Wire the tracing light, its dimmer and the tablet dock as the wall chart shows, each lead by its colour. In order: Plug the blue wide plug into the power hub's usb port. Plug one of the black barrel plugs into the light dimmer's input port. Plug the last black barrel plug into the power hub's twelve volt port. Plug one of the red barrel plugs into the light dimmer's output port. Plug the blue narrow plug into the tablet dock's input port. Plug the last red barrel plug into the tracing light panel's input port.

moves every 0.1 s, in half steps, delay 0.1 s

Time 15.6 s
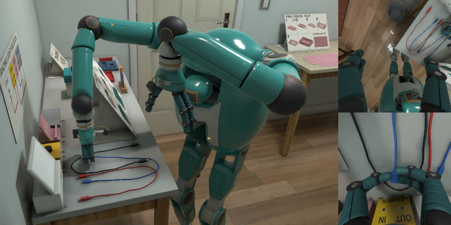C531 R431684474500600500524499403008t500486629i512509630m488513631e430574532 L504607426499600499425500566126t500575645i512426647m488426647e570577402

R459464565500494500500e483486580
R450486581502492501500
R451498590502492501500
R454500591500492500500
R460502594500492500500e498510597
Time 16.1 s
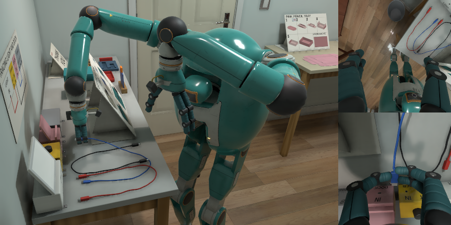C531 R419678495500600500530500405008t500486629i512509630m488513631e427572556 L503607426499600500425500566126t500575645i512426647m488426647e570577402

R464502595501492498500e503512590
R463504593500492500500e509504580
R466508585502494501500
R465518566502496501500
R466528544
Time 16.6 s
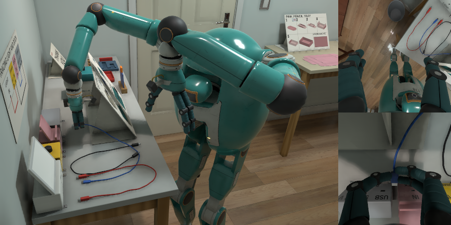C531 R409679520500600500537500407008t500486629i512509630m488513631e429574576 L504607426499600499425500566126t500575645i512426647m488426647e570577402

R472528521
R481522505
R490514498
R496508498
R496502498
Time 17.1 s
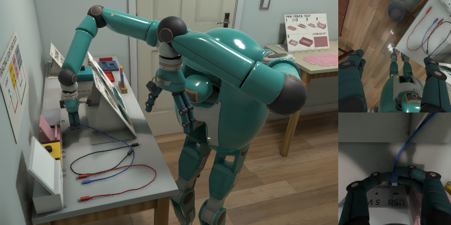C531 R404685524500600501537501407008t500486629i512509630m488513631e428577574 L503607426499600499425500566126t500575645i512426647m488426647e570577402

R498500499
hold
hold
R490496493
R478494486500502500500
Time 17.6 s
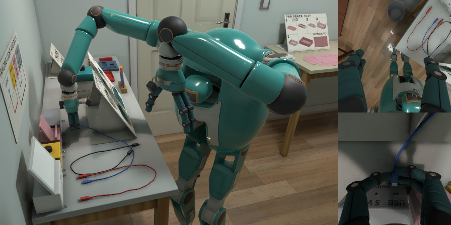C531 R403685523500600501537501407008t500486629i512509630m488513631e428577574 L504607426499600499425500566126t500575645i512426647m488426647e570577402

R475496487
R481500490498502499500
R487502494
R490502498
R494502498
